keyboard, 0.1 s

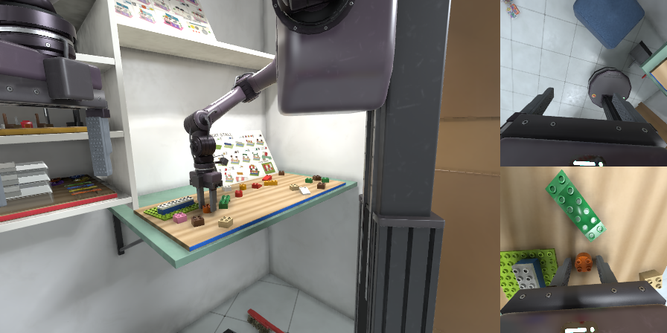R -155 273 793, 0 100 0, 81 0 -59, 45. L -205 49 251, 0 100 0, 19 0 98, 110. Base. Camera 308, -1 17 98, 100 4 0

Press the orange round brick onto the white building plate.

R> x40
